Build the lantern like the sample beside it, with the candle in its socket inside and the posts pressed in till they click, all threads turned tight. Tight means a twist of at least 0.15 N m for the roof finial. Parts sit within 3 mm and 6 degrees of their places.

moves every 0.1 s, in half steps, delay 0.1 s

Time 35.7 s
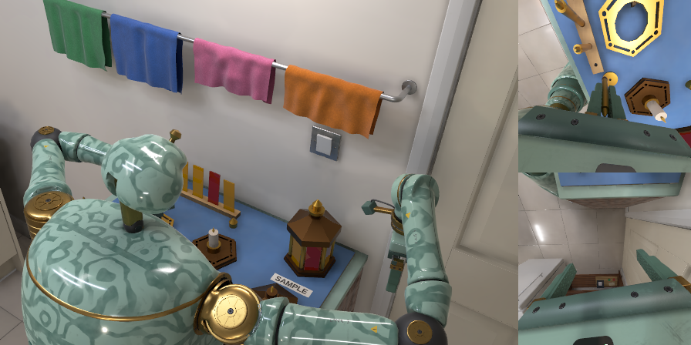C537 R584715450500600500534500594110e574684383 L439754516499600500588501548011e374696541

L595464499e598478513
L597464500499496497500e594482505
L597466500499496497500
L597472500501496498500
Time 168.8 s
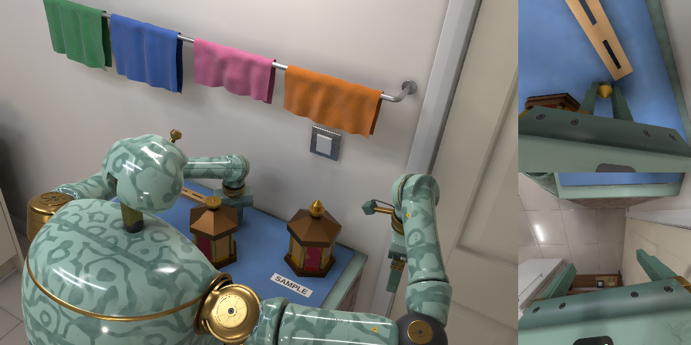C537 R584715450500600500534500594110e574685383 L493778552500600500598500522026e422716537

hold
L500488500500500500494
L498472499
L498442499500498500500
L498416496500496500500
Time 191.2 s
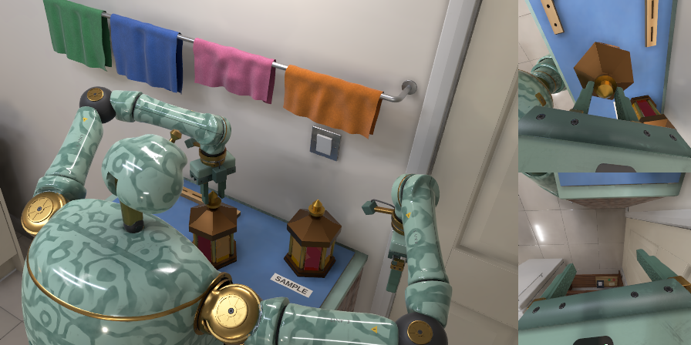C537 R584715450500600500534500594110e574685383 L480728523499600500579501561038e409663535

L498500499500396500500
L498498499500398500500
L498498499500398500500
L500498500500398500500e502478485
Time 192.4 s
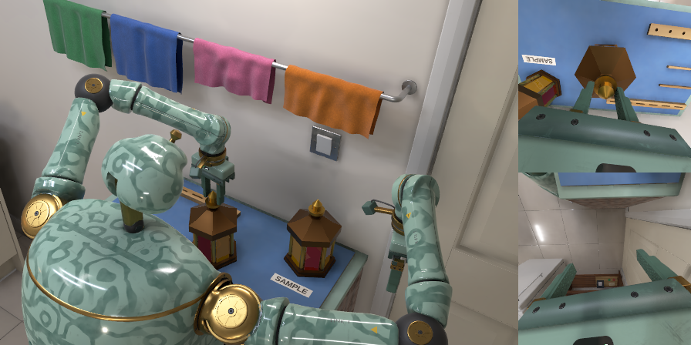C537 R584715450500600500534500594110e574685383 L480728523500600500423500563038e410652529

hold
hold
L501498498500500500495
hold
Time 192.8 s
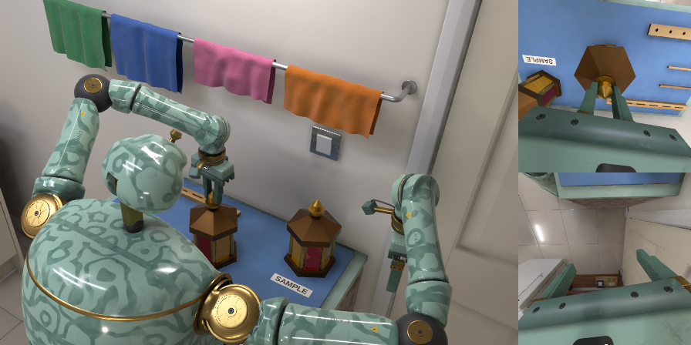C537 R584715450500600500534500594110e574685383 L480728523500600499423500563026e410653529

hold
L498498499500542500500
L498498499500584500500
L500498500500602500500
L500500500500604500500
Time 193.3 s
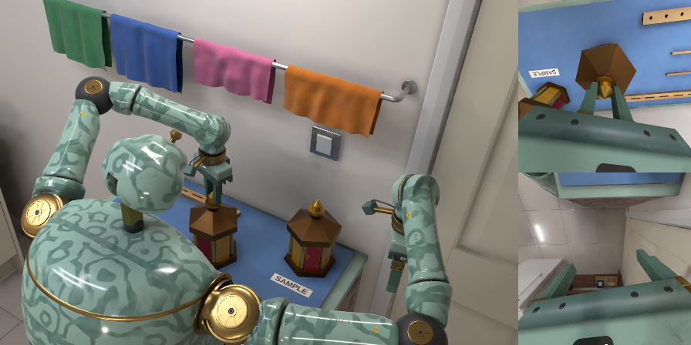C537 R584715450500600500534500594110e574685383 L480728523499600500445500583026e410656531

L498500499500604500500
L498500499500604500500
L498500499500602500500
L500500500500602500500
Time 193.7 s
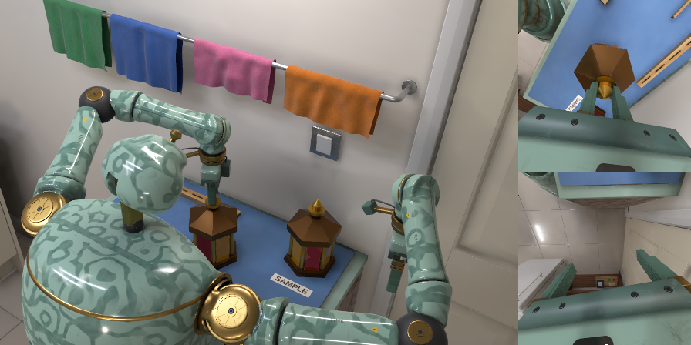C537 R584715450500600500534500594110e574685383 L480728523499600500518501598026e409665536

L501500498500604500500
L499498497500604500500
L498500499500602500500
L498500499500602500500
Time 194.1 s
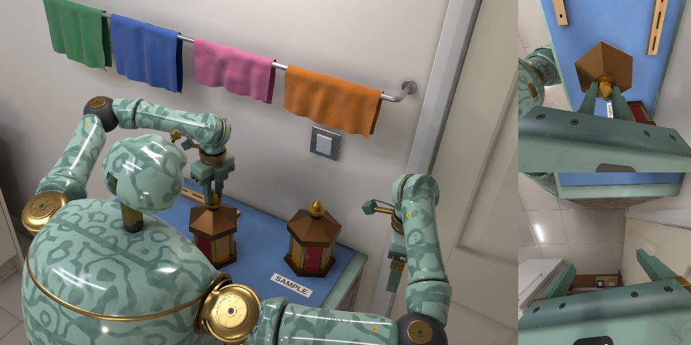C537 R584715450500600500534500594110e574685383 L480728523499600500581501559026e409674539

L500500500500604500500
L500500500500604500500
L501500498500604500500
L499500497500602500500
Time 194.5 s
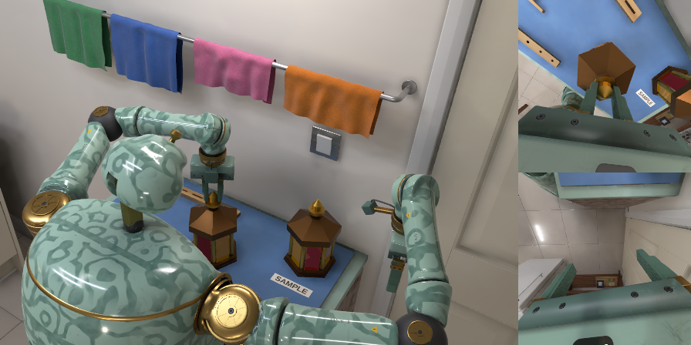C537 R584715450500600500534500594110e574685383 L480728523499600500599501487026e411682541

L498500499500602500500
L500500500500604500500
L501500498499604502500
L501500498499602502500e510526499
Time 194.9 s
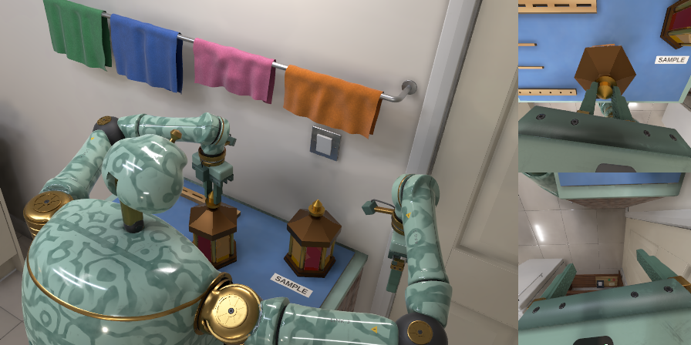C537 R584715450500600500534500594110e574685383 L480728523499600500563501422026e412690542

L500500500500602500500e503512499
L498500499500604500500e500506500
L498500499500604500500e500504500
L501500498500596500500e503506499
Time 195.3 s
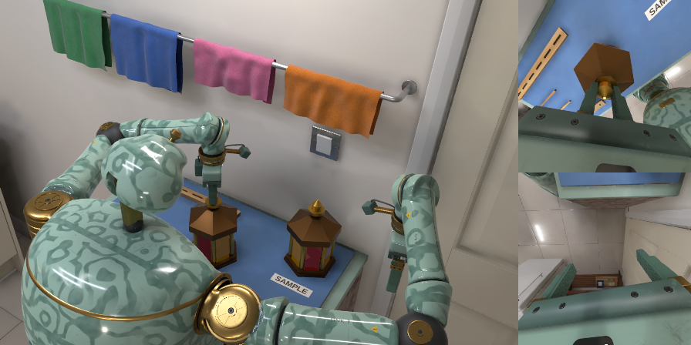C537 R584715450500600500534500594110e574684383 L480728523499600501492501400026e413694542

L501500498500562500500
hold
hold
hold
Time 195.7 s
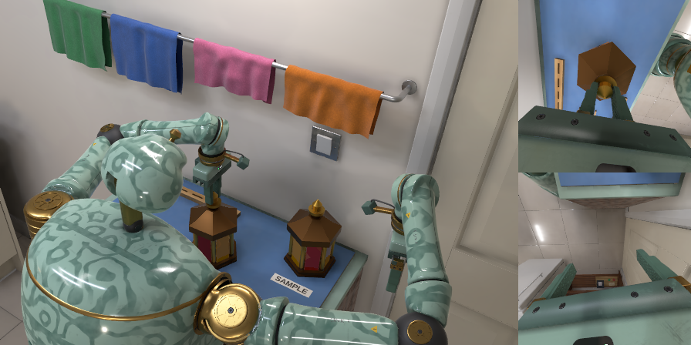C537 R584715450500600500534500594110e574684383 L480728523500600501448500414026e413695542

L501500498500500500512
hold
hold
hold
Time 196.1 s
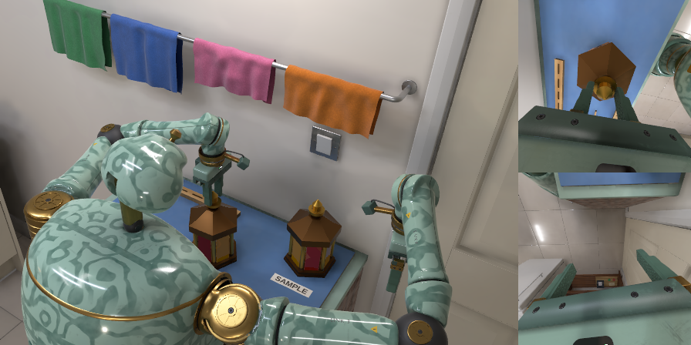C537 R584715450500600500534500594110e574684383 L480729523500600501448500415038e414695542

L498498499500476500500
L498498499500436500500
L497498501500408500500
L497498501500398500500
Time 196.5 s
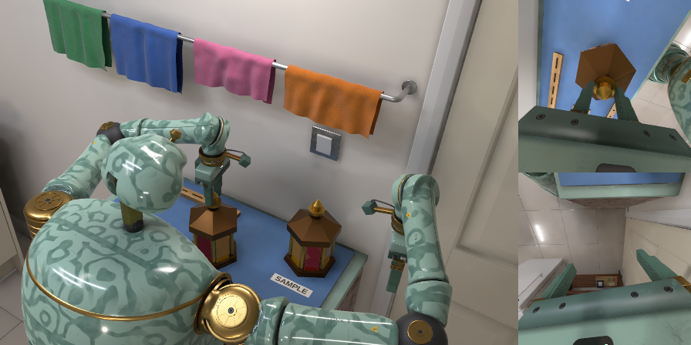C537 R584715450500600500534500594110e574684383 L480729523499600501467500406038e413693542

L498500499501396498500
L501500498501396498500
L501498498500398500500
L500498500500398500500
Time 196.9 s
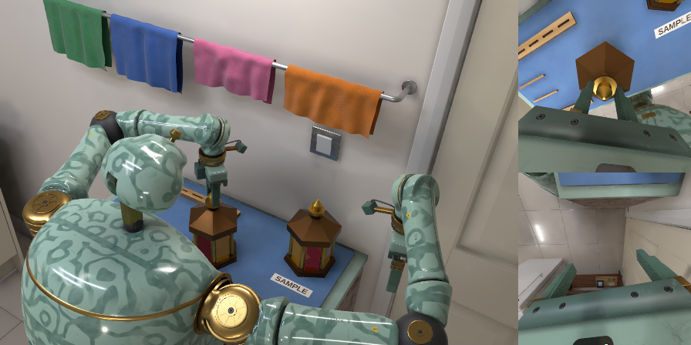C537 R584715450500600500534500594110e574684383 L480729523499600501541501409038e411683541

L498498499500396500500
L498498499501396498500
L498498499501398498500
L498498499500398500500
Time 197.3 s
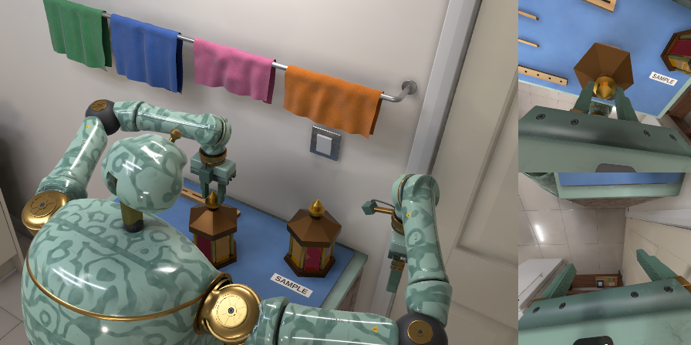C537 R584715450500600500534500594110e574684383 L480729523499600500593501463038e410675540

L501498498500396500500
L501498498500396500500
L498498499500398500500
L498498499500398500500
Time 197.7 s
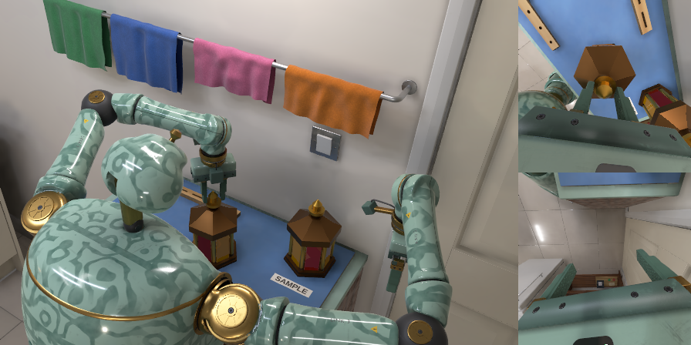C537 R584715450500600500534500594110e574684383 L480729523499600500593501537038e409666537

L498498499501398498500
L501500498501398498500
L501500498500398500500
L500498500498396499500
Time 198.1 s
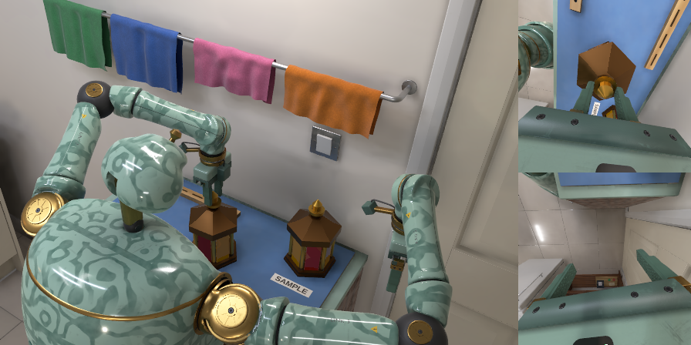C537 R584715450500600500534500594110e574684383 L480729523499600500542500591038e410658533

L498498499498396499500
L498498499500398500500e501482487
L498498499500398500500e501500498
L500500500500396500500e500500500
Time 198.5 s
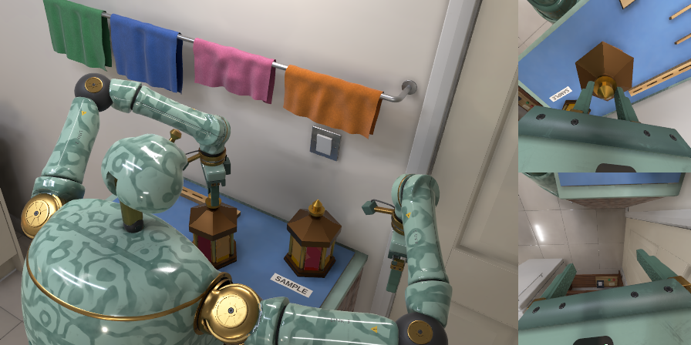C537 R584715450500600500534500594110e574684383 L480729523499600500468500595038e411652528

L500500500500418500500e502496497
L498498499500460500500
hold
hold
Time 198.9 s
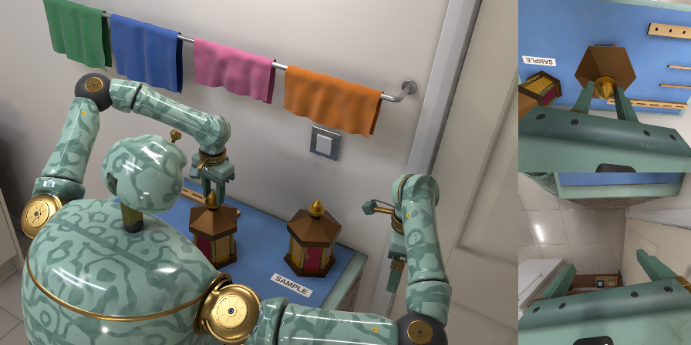C537 R584715450500600500534500594110e574685383 L480729523500600500423500563038e411651528

L500500500500500500484
hold
hold
hold
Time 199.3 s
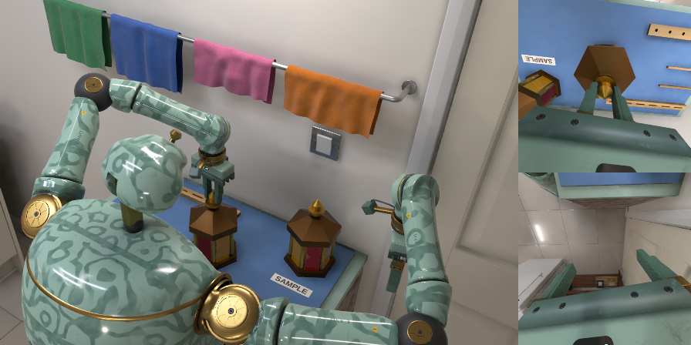C537 R584715451500600500534500594110e574685383 L480729523499600500422500563026e411651528

hold
L501500498500502500494
hold
hold
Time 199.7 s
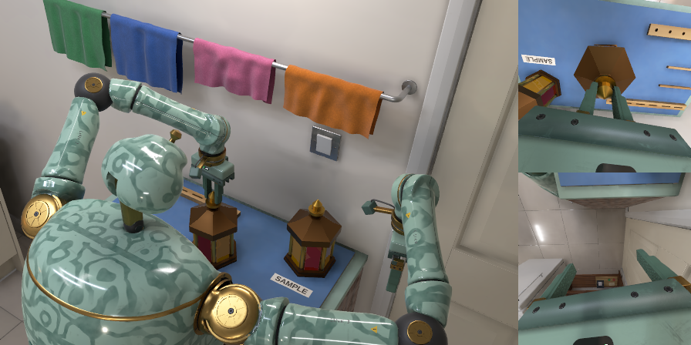C537 R584715451500600500534500594110e574685383 L480729523499600500423500563026e411651528

L499500497500542500500
L499500497500584500500
L500500500500602500500
L500500500498604499500
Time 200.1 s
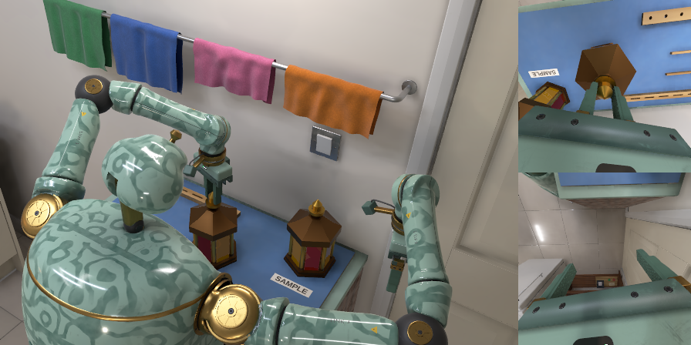C537 R584715450500600500534500594110e574685383 L480728523499600500445500583026e410655530

L500500500500604500500
L500500500500604500500
L501500498500604500500
L498500499500604500500
